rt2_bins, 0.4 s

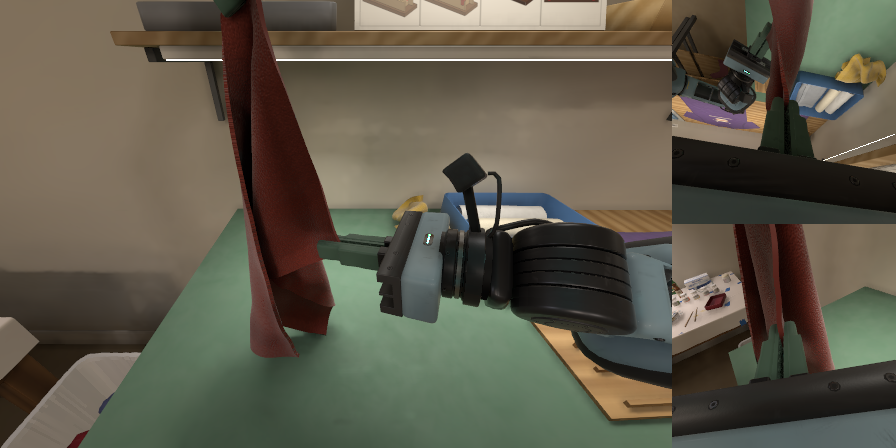R 463 6 251, 42 89 -18, 91 -42 2, 3. L 502 87 476, 1 -53 -85, 100 -2 2, 3. Base. Head 0 33. Camera 233 0 431, 84 0 -54, 0 -100 0

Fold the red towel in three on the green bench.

0 134 113 134 110 135 142 254 130 129 128 127 126 130 245 128 128 128 128 128
